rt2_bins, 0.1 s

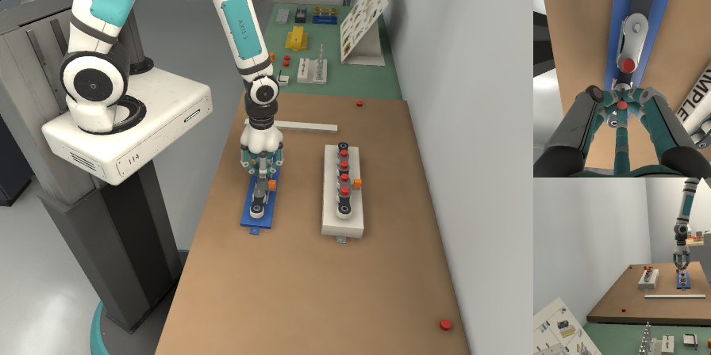R 298 228 935, 0 -1 -100, 95 -31 1, 15, tips 0 -15 146, 14 -4 146, 9 12 146, -10 13 146, -14 -5 146. Base. Camera 711 -401 1620, -39 61 -69, 85 53 0

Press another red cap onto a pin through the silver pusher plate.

0 128 128 126 129 127 126 254 128 128 128 128 128 128 128 128 128 128 128 128 128 128 128 128 128 128
